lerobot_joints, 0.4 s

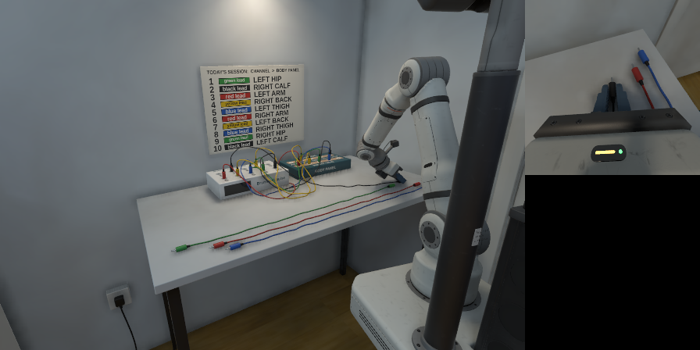R joints 7 22 118 -65 57 -51, 506 -228 15, -1 -76 -65, -100 1 0, 13. Torso joints 271. Base. Camera -399 573 427, 92 -22 -32, -24 -97 -4
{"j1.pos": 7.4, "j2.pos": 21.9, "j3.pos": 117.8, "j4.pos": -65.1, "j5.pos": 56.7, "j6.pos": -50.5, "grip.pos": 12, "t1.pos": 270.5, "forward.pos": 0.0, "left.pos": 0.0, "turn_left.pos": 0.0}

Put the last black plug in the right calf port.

{"j1.pos": 6.0, "j2.pos": 21.4, "j3.pos": 112.7, "j4.pos": -59.1, "j5.pos": 59.1, "j6.pos": -54.8, "grip.pos": 0, "t1.pos": 270.5, "forward.pos": 0.0, "left.pos": 0.0, "turn_left.pos": 0.0}
